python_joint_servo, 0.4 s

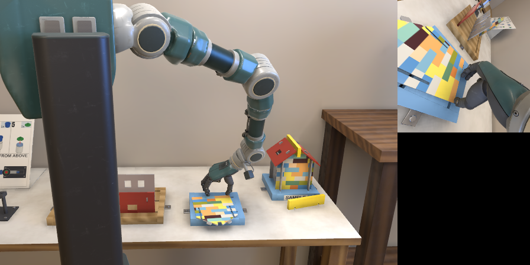R joints 15 71 -76 60 1 41 19, 323 -484 45, 29 -8 -95, 38 93 3, 56, tips 15 11 124, 24 82 125, 6 82 125, -10 40 66, -21 39 60. Torso joints 891. Base. Camera -742 30 673, 88 -36 -32, -38 -93 1
arm.servo_j([0.265, 1.243, -1.328, 1.043, 0.019, 0.722, 0.326])
arm.gripper.move(0.056)
arm.move_thumb(0.015, 0.011, 0.124)
arm.move_index(0.024, 0.082, 0.125)
arm.move_middle(0.006, 0.082, 0.125)
arm.move_ring(-0.010, 0.040, 0.066)
arm.move_little(-0.021, 0.039, 0.060)
torso.move(0.891)
base.move(0.000, 0.000, 0.000)

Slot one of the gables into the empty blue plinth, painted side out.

arm.servo_j([0.171, 1.278, -1.277, 1.108, 0.157, 0.649, 0.276])
arm.move_thumb(0.017, 0.010, 0.125)
arm.move_ring(-0.010, 0.040, 0.065)
